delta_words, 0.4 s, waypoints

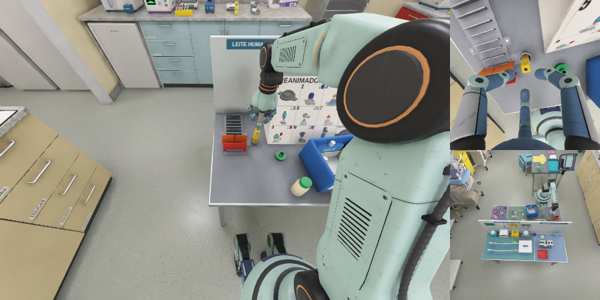R 143 445 456, 0 100 -1, 70 -1 -71, 39, tips 0 -27 146, 24 14 147, -24 14 147. Base. Head -3 55. Camera 593, 0 82 58, 100 0 0

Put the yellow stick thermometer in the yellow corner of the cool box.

R right 3 down 48 away 2 ccw 1 open 1t500500500i500500500m500500500
